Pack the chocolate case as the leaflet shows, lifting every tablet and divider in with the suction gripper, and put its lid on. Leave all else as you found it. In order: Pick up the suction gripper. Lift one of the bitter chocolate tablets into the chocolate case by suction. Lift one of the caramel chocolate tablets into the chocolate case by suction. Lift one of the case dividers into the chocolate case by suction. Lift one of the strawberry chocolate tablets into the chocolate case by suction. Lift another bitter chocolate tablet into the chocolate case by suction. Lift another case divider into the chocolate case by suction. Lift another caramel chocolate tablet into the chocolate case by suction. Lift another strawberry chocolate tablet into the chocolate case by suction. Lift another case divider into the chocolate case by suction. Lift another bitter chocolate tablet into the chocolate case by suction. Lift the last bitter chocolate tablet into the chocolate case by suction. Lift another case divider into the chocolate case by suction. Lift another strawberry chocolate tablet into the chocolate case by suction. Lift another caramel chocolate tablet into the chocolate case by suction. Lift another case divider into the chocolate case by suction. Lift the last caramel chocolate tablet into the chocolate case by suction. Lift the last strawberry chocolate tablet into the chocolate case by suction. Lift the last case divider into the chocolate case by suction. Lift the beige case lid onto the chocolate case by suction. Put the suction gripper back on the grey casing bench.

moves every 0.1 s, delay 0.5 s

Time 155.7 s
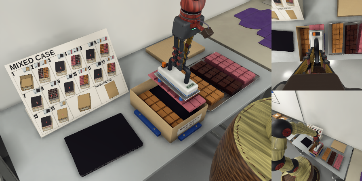C543 R541632427496600505580500560017e586485367

R502504499
R503506499
R504505499
R506504498
R508503497
R506505499498500499500
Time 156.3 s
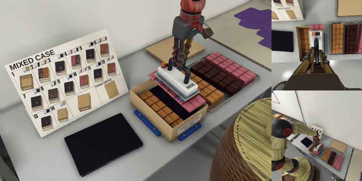C543 R541633427496600505580500560017e586485368

R501509503497500498500
R498518505496500497500
R498524504497500497500
R498525503498500498500
R499521502499500499500
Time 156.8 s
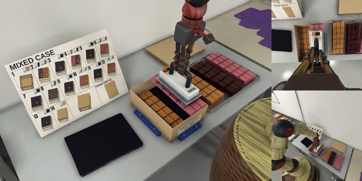C543 R543637427496600505580501560017e585487370

R500514500
R501507499
hold
hold
hold
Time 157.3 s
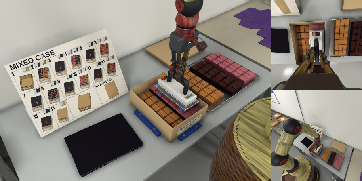C543 R542650429500600499580500560017e577494381

hold
R501497500
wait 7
R502498499500500500515
hold
hold
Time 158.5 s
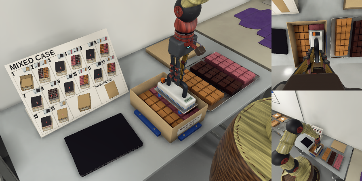C543 R541652429500600499580500560017e576495382

hold
R501499500
hold
R499500503
R491505513
R482511525501500500500
R475516534
R475517534
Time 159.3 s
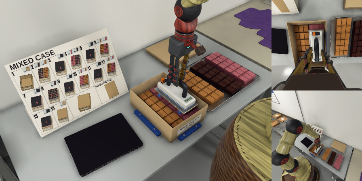C543 R541651429500600499580500560032e576495382

R482514528
R491509519
R501503511
R506500506
R508499505
